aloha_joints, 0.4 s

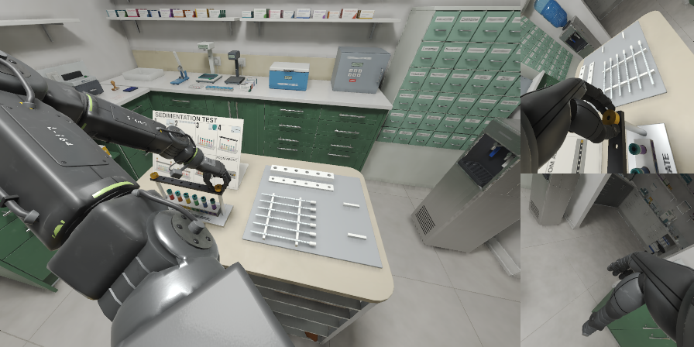R joints 4 123 5 133 83 -64 82, 415 -339 1178, 0 0 -100, 88 -48 0, 81, tips 13 -10 103, 18 89 104, 3 90 105, -11 90 102, -24 88 86. L joints 36 131 -80 117 -15 29 92, 251 506 1020, 0 0 -100, -91 41 0, 19, tips 11 -23 104, 20 -54 105, 5 -56 105, -8 -35 47, -18 -35 43. Torso joints 784. Base. Head 54 41. Camera 101 69 1463, 45 61 -65, 80 -59 0
[0.632, 2.278, -1.399, 2.041, -0.263, 0.513, 1.603, 0.24, 0.011, -0.023, 0.104, 0.020, -0.054, 0.105, 0.005, -0.056, 0.105, -0.008, -0.035, 0.047, -0.018, -0.035, 0.043, 0.076, 2.154, 0.090, 2.326, 1.449, -1.123, 1.429, 1.00, 0.013, -0.010, 0.103, 0.018, 0.089, 0.104, 0.003, 0.090, 0.105, -0.011, 0.090, 0.102, -0.024, 0.088, 0.086, 0.784, 0.000, 0.000, 0.000, 0.934, 0.713]

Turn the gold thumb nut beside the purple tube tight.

[0.630, 2.042, -1.220, 1.737, -0.530, 1.187, 1.150, 0.05, 0.012, -0.034, 0.101, 0.019, -0.049, 0.103, 0.006, -0.053, 0.103, -0.008, -0.036, 0.047, -0.018, -0.035, 0.043, 0.077, 2.154, 0.089, 2.326, 1.449, -1.123, 1.429, 1.00, 0.013, -0.010, 0.103, 0.018, 0.089, 0.104, 0.003, 0.090, 0.105, -0.011, 0.090, 0.102, -0.024, 0.088, 0.086, 0.784, 0.000, 0.000, 0.000, 0.934, 0.713]
